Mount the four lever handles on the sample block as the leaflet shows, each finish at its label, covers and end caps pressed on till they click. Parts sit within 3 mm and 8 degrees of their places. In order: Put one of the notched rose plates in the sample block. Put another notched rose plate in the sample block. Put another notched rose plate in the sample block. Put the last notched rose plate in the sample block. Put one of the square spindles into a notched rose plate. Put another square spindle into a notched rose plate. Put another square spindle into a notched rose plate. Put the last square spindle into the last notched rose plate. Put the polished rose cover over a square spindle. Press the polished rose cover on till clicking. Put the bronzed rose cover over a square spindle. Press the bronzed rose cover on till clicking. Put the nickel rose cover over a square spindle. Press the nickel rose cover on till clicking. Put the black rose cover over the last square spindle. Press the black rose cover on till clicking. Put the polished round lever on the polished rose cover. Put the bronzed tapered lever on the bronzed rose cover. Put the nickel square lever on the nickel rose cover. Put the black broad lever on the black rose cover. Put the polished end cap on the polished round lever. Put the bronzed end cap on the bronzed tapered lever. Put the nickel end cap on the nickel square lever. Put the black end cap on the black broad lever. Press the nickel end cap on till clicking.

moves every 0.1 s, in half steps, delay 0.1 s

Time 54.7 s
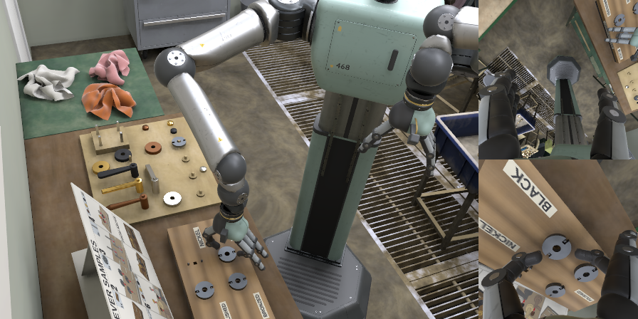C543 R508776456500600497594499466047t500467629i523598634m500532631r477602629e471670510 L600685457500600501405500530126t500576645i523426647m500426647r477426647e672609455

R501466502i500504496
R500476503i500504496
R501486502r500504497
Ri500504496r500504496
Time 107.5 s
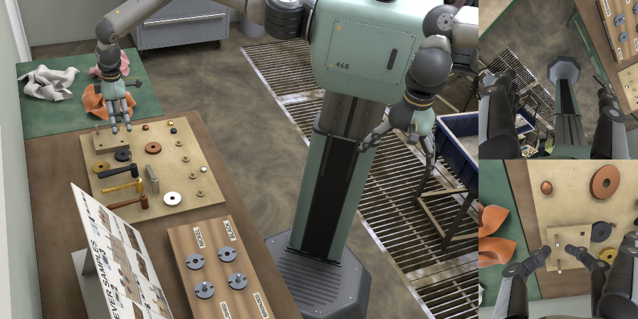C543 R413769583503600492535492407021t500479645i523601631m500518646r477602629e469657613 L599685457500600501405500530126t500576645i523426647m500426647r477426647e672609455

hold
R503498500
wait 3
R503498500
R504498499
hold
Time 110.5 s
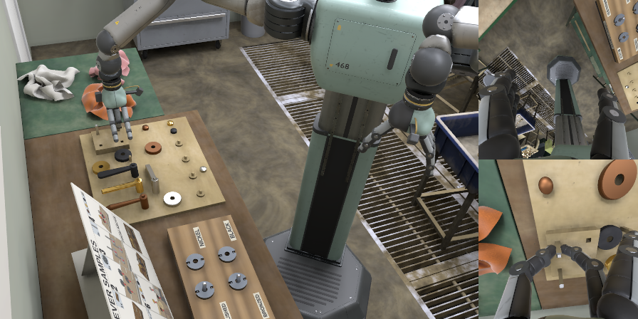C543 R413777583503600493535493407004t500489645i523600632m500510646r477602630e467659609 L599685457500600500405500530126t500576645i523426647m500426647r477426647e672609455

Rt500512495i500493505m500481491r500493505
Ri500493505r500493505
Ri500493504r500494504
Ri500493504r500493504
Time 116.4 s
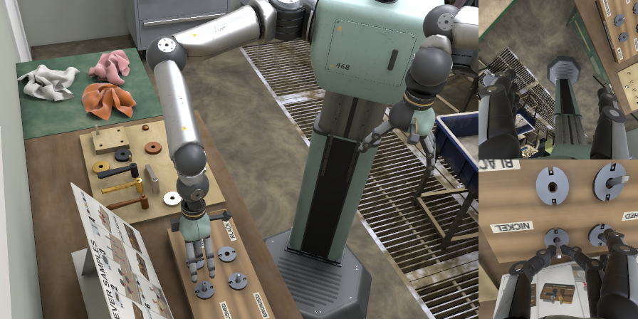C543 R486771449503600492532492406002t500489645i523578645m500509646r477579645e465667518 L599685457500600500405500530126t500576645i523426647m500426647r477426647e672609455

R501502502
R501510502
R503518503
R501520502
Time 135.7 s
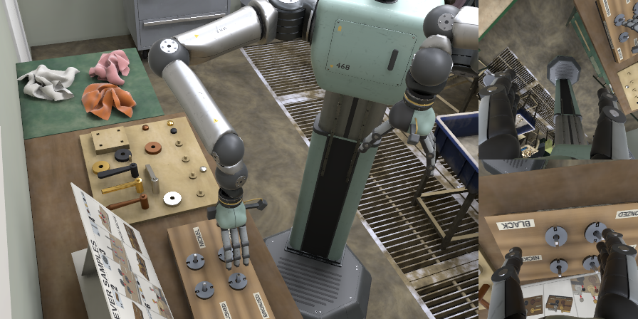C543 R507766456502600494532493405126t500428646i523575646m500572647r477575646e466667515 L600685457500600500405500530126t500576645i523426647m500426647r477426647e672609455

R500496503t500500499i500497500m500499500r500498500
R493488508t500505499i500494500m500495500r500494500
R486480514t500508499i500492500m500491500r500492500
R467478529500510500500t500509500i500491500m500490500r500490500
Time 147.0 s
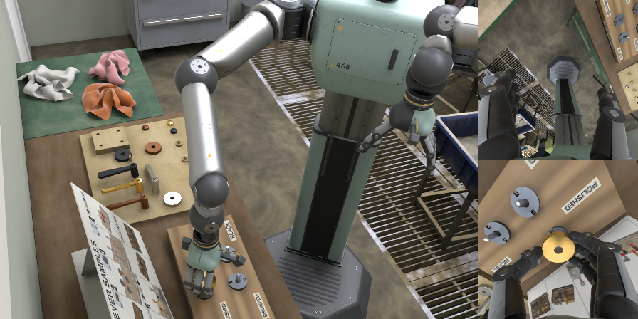C543 R493767427500600500471500404050t500466645i523525646m500534647r477524646e484666495 L600685457500600501405500530126t500576645i523426647m500426647r477426647e672609455

hold
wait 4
R501500502
R503506500r500490497
R504518502
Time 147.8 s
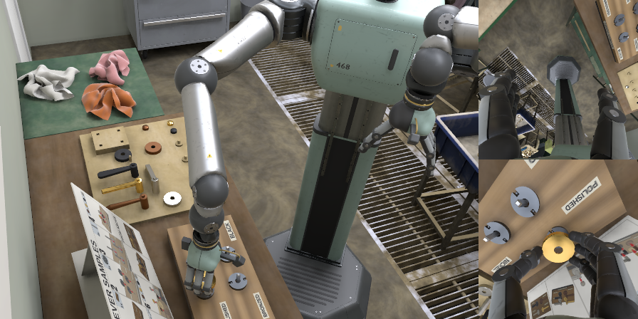C543 R493768427500600500471500404050t500466645i523525646m500534647r477524646e484666495 L600685457500600500405500530126t500576645i523426647m500426647r477426647e672609455

R503526503
R500528503
R500524503
R501516502
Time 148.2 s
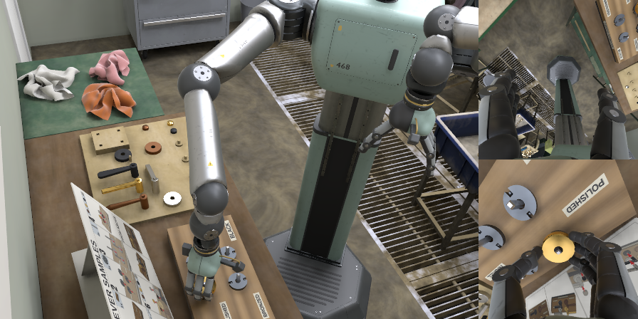C543 R494774427500600500471500404050t500466645i523525646m500534647r477524646e486670494 L600685457500600500405500530126t500576645i523426647m500426647r477426647e672609455

R503510503
R503510503
R501508504
R500504503
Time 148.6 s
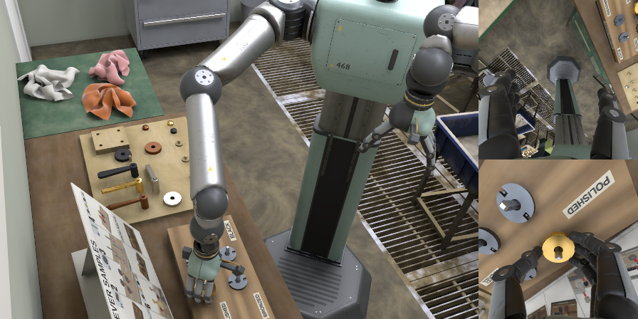C543 R494777427500600500471500404050t500466645i523525646m500534647r477524646e487672494 L600685457500600500405500530126t500576645i523426647m500426647r477426647e672609455

hold
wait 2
Rt500508499i500496499m500494499r500495499
Rt500499500i500499500m500499500r500499500
Ri500501500m500501500r500501500
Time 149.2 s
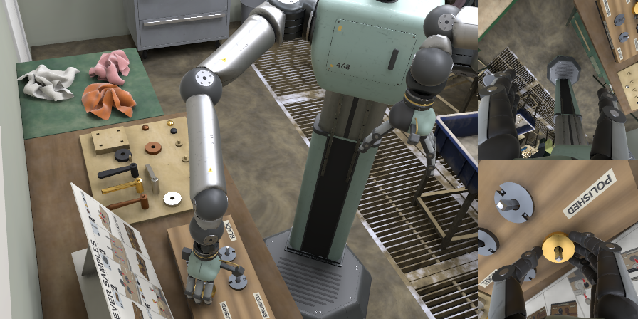C543 R494777427500600500471500404051t500466645i523525646m500534647r477524646e487672494 L600685457500600500405500530126t500576645i523426647m500426647r477426647e672609455

R503498503
Rt500500499i500502500m500501500r500501500
Rm500502500r500502500
Rt500496500i500505500m500504500r500504500
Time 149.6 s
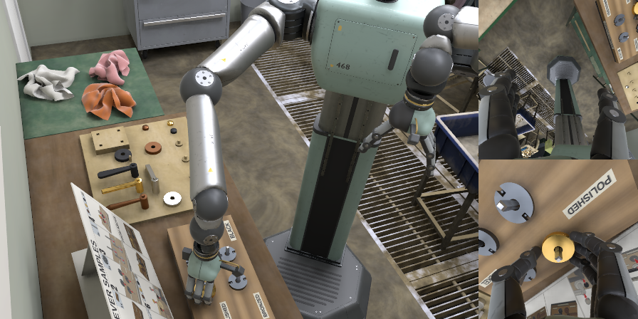C543 R494777427500600500471500404054t500463645i523527646m500535647r477525646e487672494 L600685457500600501405500530126t500576645i523426647m500426647r477426647e672609455

Ri500504500r500505500
Rt500498500m500502500r500503500
Ri500504500m500499500r500505500
R500494503t500501500i500505500r500506500
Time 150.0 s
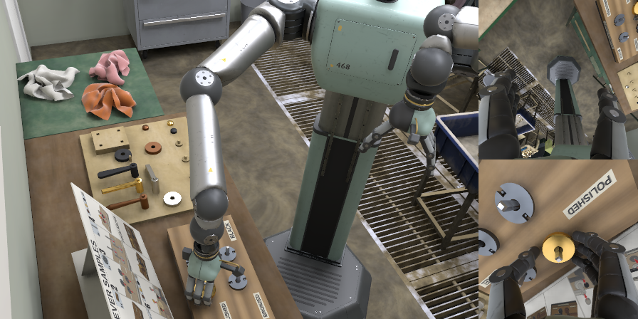C543 R494777427500600500471500404060t500461644i523531646m500539647r477530647e487672494 L600685457500600500405500530126t500576645i523426647m500426647r477426647e672609455

R500486503t500502500m500498500
R500482503t500503501i500499500m500497500r500499500
R501482502t500505500m500495500
R503486503t500501500i500499500m500499500r500499500
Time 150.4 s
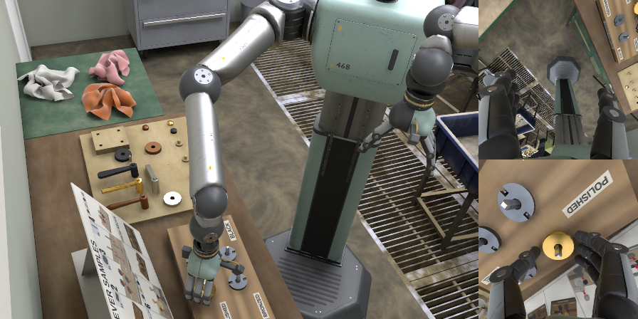C543 R493775427500600499471499404057t500462645i523535646m500537647r477534647e486671494 L600685457500600501405500530126t500576645i523426647m500426647r477426647e672609455

Rt500507499i500496499m500496499r500497499
Rt500502500i500499500m500498500r500499500
Rt500504500i500498500m500497500r500498500
Rt500500501m500499501
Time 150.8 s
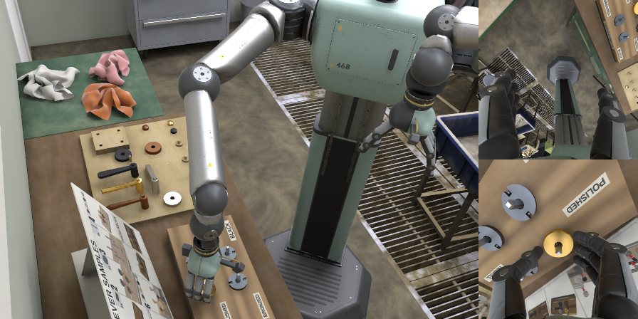C543 R494774427500600500471500404048t500467644i523531646m500532646r477531646e486670494 L600685457500600501405500530126t500576645i523426647m500426647r477426647e672609455

Rt500504500i500496500m500496500r500496500
Rt500504500i500496500m500495500r500496500
Rt500505500i500496500m500495500r500495500
Rt500505500i500496500m500495500r500496500
Rt500501500i500500501m500499500r500500501
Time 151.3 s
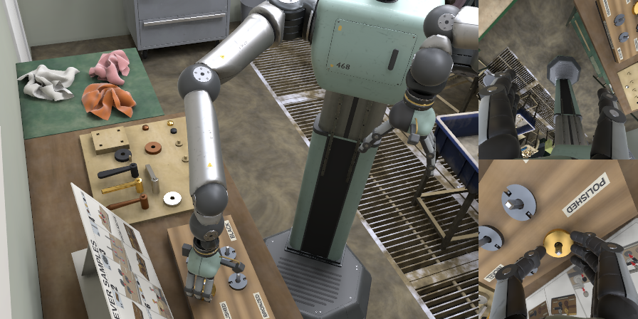C543 R494774427500600500471500404039t500471645i523527646m500527647r477526646e486670494 L600685457500600500405500530126t500576645i523426647m500426647r477426647e672609455

Rt500507499i500497500m500496499r500497500
Rt500501500i500499500m500498500r500499500
Rt500502500
Rt500506498i500496499m500496499r500496499
R501504502t500501500i500499500m500499500r500499500
R501512502t500499500i500499500
R503514503t500497501
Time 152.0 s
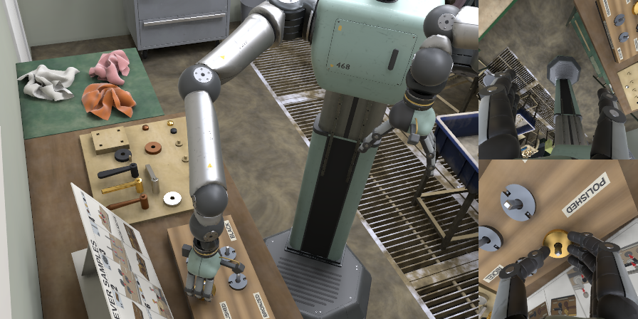C543 R494775427500600500471500404028t500477644i523523646m500523646r477523646e486671494 L600685457500600500405500530126t500576645i523426647m500426647r477426647e672609455

R501516504
Rm500502501
Rt500497502
hold
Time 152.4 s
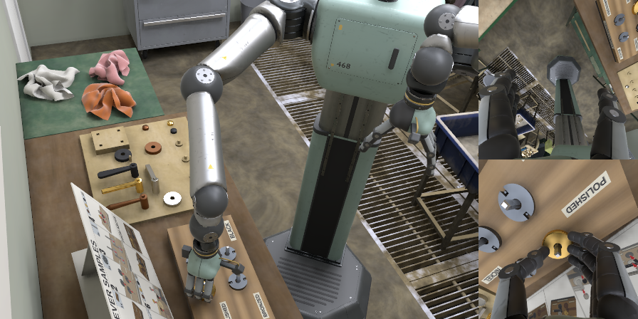C543 R493775427500600499471499404028t500477644i523524646m500522646r477523646e487672494 L600685458500600500405500530126t500576645i523426647m500426647r477426647e672609455

Rt500496502m500503501
Rt500493502i500502500m500505501r500502500
R502502506500500500500t500488502i500506500m500510501r500506500
R501486507t500483502i500509500m500515501r500509500e494486502
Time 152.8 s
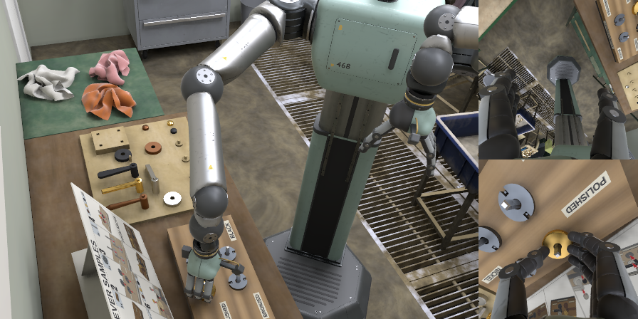C543 R493775427500600500471500404028t500477644i523524646m500523646r477524647e487672493 L600685457500600500405500530126t500576645i523426647m500426647r477426647e672609455

R497460515t500479501i500511500m500519501r500511500
R491440530t500488499i500511500m500513500r500511500
R479446560t500493499i500510500r500510500
R469462586r500507500
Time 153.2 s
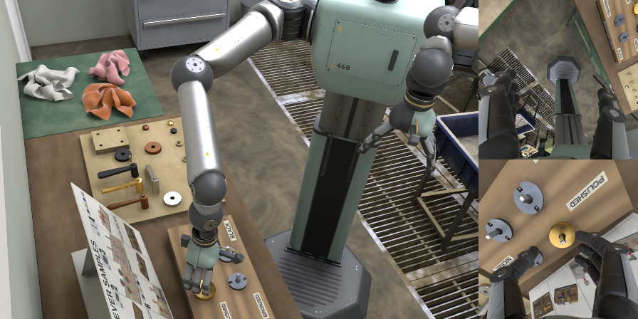C543 R492767431500600500471500404066t500458645i523537646m500541647r477537647e482666497 L600685457500600501405500530126t500576645i523426647m500426647r477426647e672609455

R464478598t500499500m500500499
R462486600e440486576
R464494598e449488577
R466496599
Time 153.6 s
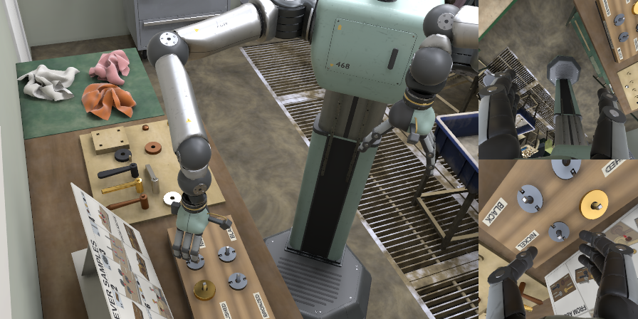C543 R484762453500600499471499404068t500456645i523541646m500542646r477541647e466662515 L599685457500600500405500530126t500576645i523426647m500426647r477426647e672609455

R468500600m500500501
R466500602
R465502600
R466504599
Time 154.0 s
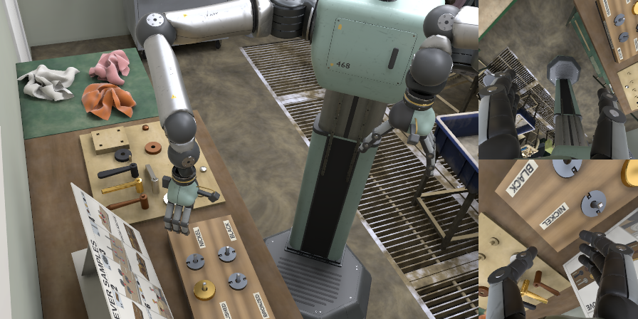C543 R477762474500600499471499404068t500456645i523541646m500542647r477542647e457661536 L599685457500600501405500530126t500576645i523426647m500426647r477426647e672609454

R465506600
R465506597
R465506600
R466508599501500502500
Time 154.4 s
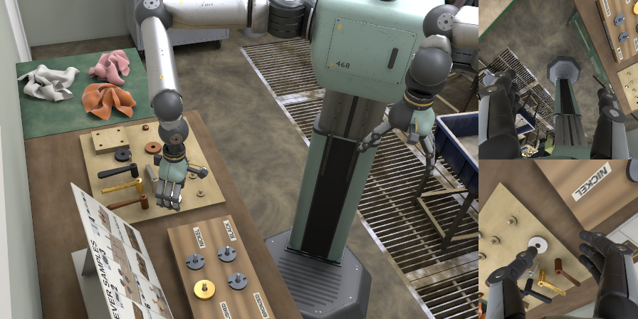C543 R469764496500600499471500404068t500456645i523541646m500542647r477542647e453661558 L599685457500600501405500530126t500576645i523426647m500426647r477426647e672609454

R466508599
R466508599
R466510599
R465512600e526496590
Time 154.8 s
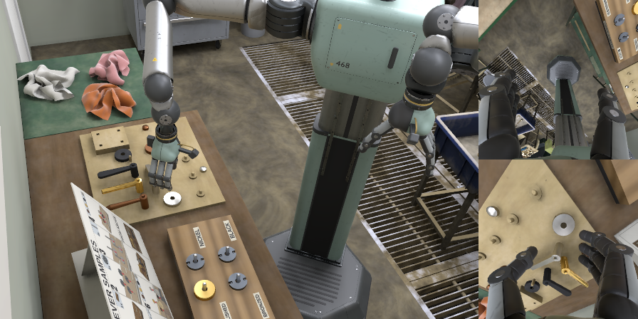C543 R462766518500600500471500404068t500456645i523541646m500542647r477542647e454659579 L599685457500600501405500530126t500576645i523426647m500426647r477426647e672609454

R466512599e530498586
R466512599e534498581
R466514599e535492572
R466516602e536490564
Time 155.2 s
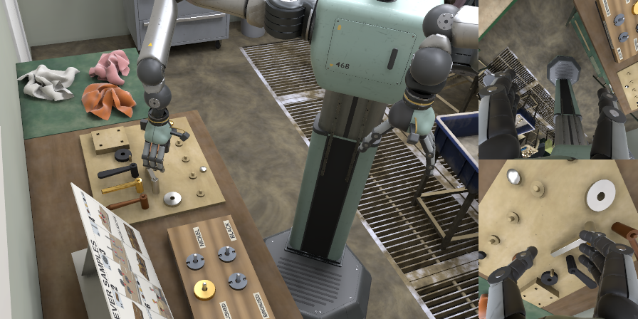C543 R454770539500600499471499404068t500456645i523541646m500542647r477542647e461658599 L599685457500600501405500530126t500576645i523426647m500426647r477426647e672609455

R465516600e532488559
R468518598e530488547
R474518580501500502500e522496534
R481514559
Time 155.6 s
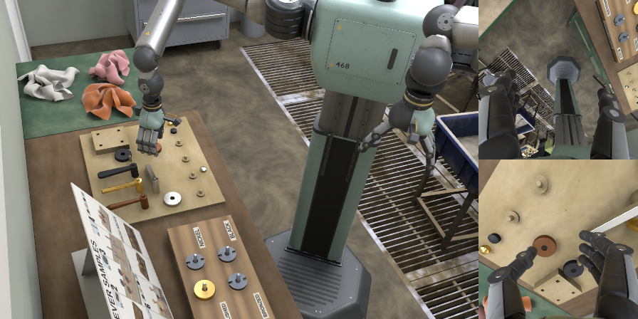C543 R447774560500600500471500404068t500456645i523541646m500542647r477542647e469655612 L599685457500600501405500530126t500576645i523426647m500426647r477426647e672609455

R487512538
R493508526
R498506514
R501504507
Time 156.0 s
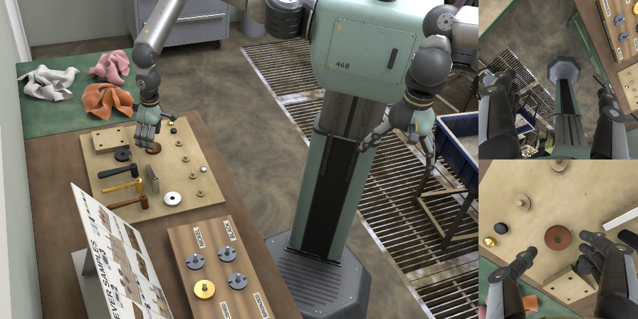C543 R444777567500600500471500404068t500456645i523541646m500542647r477542647e471655615 L599685457500600501405500530126t500576645i523426647m500426647r477426647e672609455

hold
hold
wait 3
R504498499
hold
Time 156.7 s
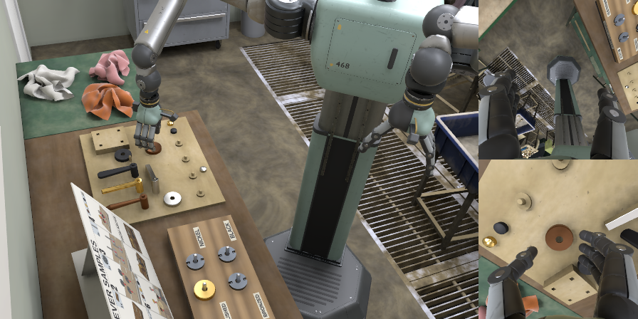C543 R444778568500600500471500404068t500456645i523541646m500542647r477542647e471655615 L599685457500600500405500530126t500576645i523426647m500426647r477426647e672609455

hold
R503498500
hold
R503500500
R503512500
R503526500
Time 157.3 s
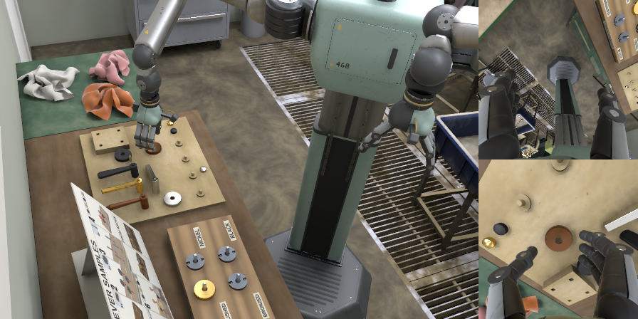C543 R444778567500600500471500404068t500456645i523541646m500542647r477542647e471655615 L599685457500600500405500530126t500576645i523426647m500426647r477426647e672609455

R503530500
R503524500
R503516500
R503508500
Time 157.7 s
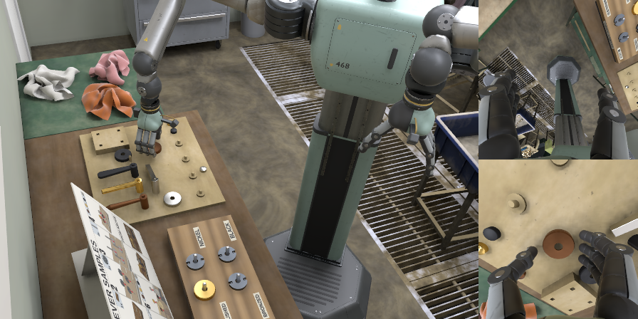C543 R444784567500600500471500404068t500456645i523541646m500542647r477542647e469656612 L599685457500600500405500530126t500576645i523426647m500426647r477426647e672609455

hold
R503500503
Rt500502500i500498500m500498500r500498500
Rt500505500i500495500m500495500r500495500
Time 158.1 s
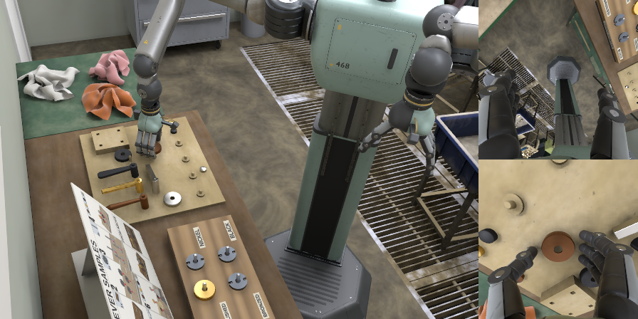C543 R444785567500600500471500404068t500456645i523541646m500542647r477542647e468657611 L599685457500600500405500530126t500576645i523426647m500426647r477426647e672609455

Rt500508500i500491500m500491500r500491500
Rt500511500i500489500m500488500r500489500
Rt500512500i500488500m500488500r500489500
Rt500512500i500489500m500488500r500489500
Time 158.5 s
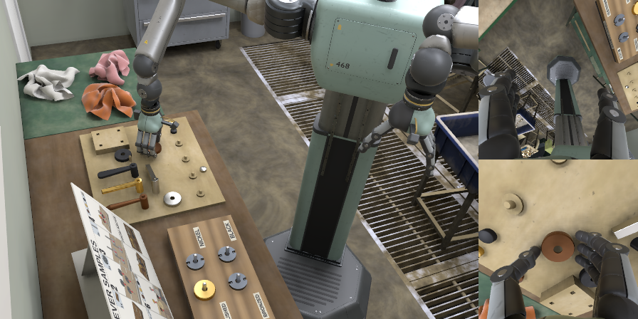C543 R444785567500600499471499404057t500463645i523534646m500537647r477534647e468657611 L599685457500600501405500530126t500576645i523426647m500426647r477426647e672609455

Rt500498500i500495500m500499500r500495500
Rt500502499i500499500r500500499
Rt500509498i500497499m500495499r500499499
Rt500516496i500494498m500492498r500496499
Rt500519495i500492498m500489498r500492498
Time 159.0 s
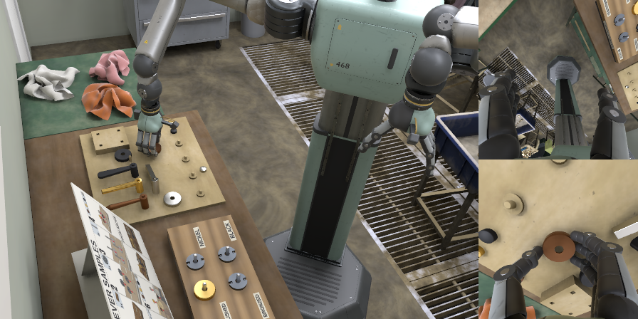C543 R444785567500600499470499404051t500467645i523528647m500536647r477527646e468657611 L599685457500600500405500530126t500576645i523426647m500426647r477426647e672609455

Ri500491498
Rm500488498r500492498
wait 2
R506488498
R511478491
R526474469
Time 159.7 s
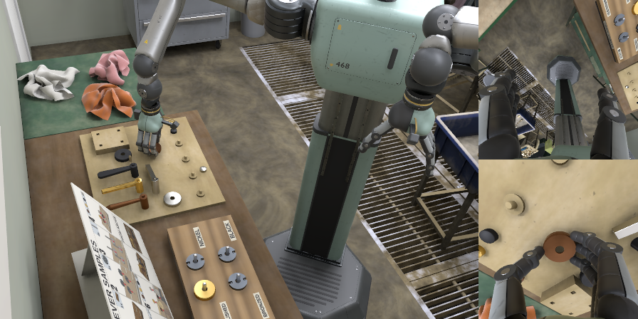C543 R445784567500600500471500404050t500468645i523528647m500536647r477526646e468656611 L599685457500600500405500530126t500576645i523426647m500426647r477426647e672609455

R543474448500498500500e494506492
R558474428500496500500e485510478
R564474417500496500500e476508463
R566476413500496500500e470510453
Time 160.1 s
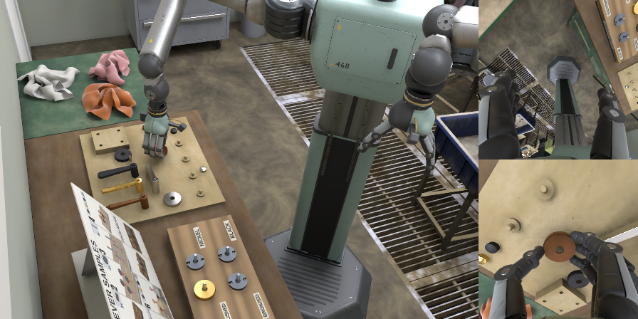C543 R453779556500600500472500404050t500468645i523528647m500536647r477526646e467657610 L599685457500600500405500530126t500576645i523426647m500426647r477426647e672609455

R567476411500496500500
R565478412500496500500
R565480409499496498500
R563480409499496498500
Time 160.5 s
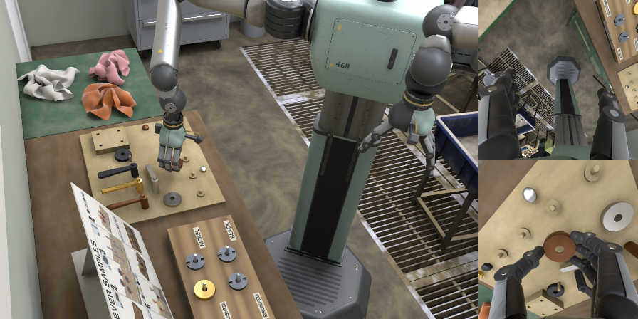C543 R466774537500600500475500403050t500468645i523527647m500536647r477526646e460659597 L599685457500600500405500530126t500576645i523426647m500426647r477426647e672609455

R564480407499494498500
R561482407500494500500
R560482406500496500500
R559482404499496498500e495502376
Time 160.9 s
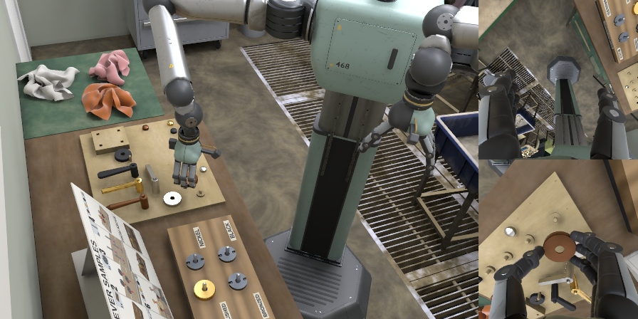C543 R479770517500600500479500402050t500468645i523527647m500536647r477526646e454661575 L599685457500600500405500530126t500576645i523426647m500426647r477426647e672609455

R557484405499494498500e504496377
R553484403
R553484403500496500500
R552486402500494500500
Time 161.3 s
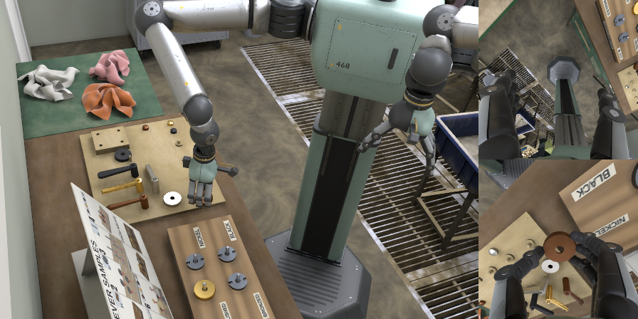C543 R491767495500600500482500402050t500468645i523528647m500536647r477526646e454661548 L599685457500600500405500530126t500576645i523426647m500426647r477426647e672609454

R551486400
R551488400498496501500e541494395
R546488401498494501500
R544488398499494498500
